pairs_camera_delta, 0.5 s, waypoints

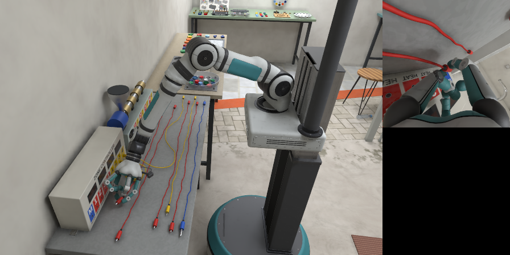R -273 273 1078, -27 94 -20, -23 -27 -94, 38, tips 0 28 100, 14 -2 146, 16 22 107, -16 21 108, -10 1 141. Base. Camera 872, 0 -83 -56

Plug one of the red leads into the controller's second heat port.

position x=+3 y=-12 z=-10 rotation rx=-3.3 ry=+17.9 rz=+14.3 thumb thumb_x=+0 thumb_y=+0 thumb_z=+1 index index_x=-19 index_y=+3 index_z=-11 middle middle_x=+0 middle_y=+0 middle_z=+0 ring ring_x=+0 ring_y=+0 ring_z=+0 little little_x=+15 little_y=-2 little_z=-9 | base forward=+0 left=+0 turn_left=+0.0
